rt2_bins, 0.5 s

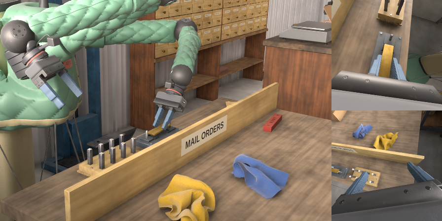R 343 -631 283, 66 -10 -74, -12 -99 3, 110. L 546 -200 54, -31 -55 -77, -87 49 0, 29. Base. Camera 710 -1786 653, -9 94 -32, 100 10 2

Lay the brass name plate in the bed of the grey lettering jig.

0 128 128 128 128 128 128 0 125 122 120 125 129 127 254 128 128 128
